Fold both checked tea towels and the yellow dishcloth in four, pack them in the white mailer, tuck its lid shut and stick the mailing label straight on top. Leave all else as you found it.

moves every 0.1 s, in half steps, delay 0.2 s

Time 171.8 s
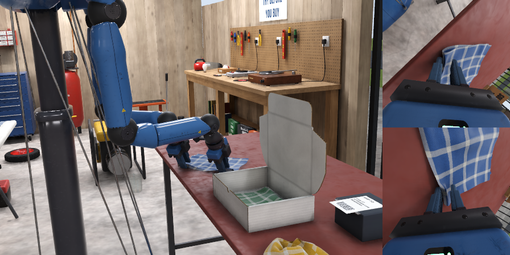C513 R526631621523588542542452577023e443573557 L488631642523588542542452577024e407573660

R482456494476468494507 L527456527493534511507
R486460502470460492500 L537460542490542513500
R487462506467456491504 L543462548489548515504
R486466509465450493500 L548466554489552517500
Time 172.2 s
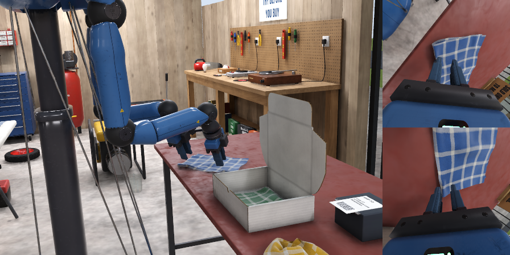C513 R523621618520591535529460587030e442573557 L490621643525590534557457570030e406573661

R486468512465446493504 L553468554489556517504
R484468516469446494500 L555468550490558516500
R482470523472444497503 L554470546494560515503
R479472528476442499500 L556472539497562515500
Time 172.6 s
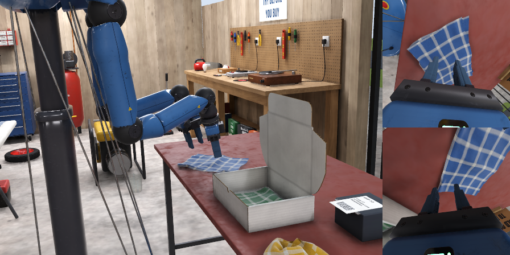C513 R519612620517597516486487598038e449573563 L503612656522597513587474541038e414573658

R479474531478440502503 L557474533497562515503
R477476535481438505500 L560476528499562514500
R475478539484438508503 L562478524502564514503
R474478540488438507500 L560478522503564513500
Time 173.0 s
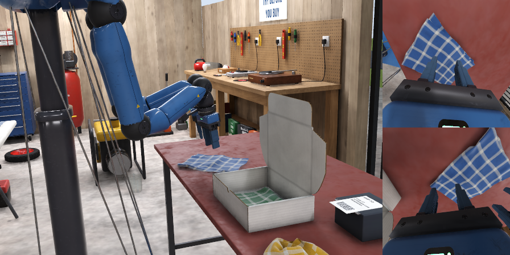C513 R515606626512599504444503583044e454571570 L515606665514599501599486497044e433570660

R475480539492442506500 L555478519502558512500
R484488524495464504500 L533486511501536507500
R494496508498488501500 L510494502
R497498500
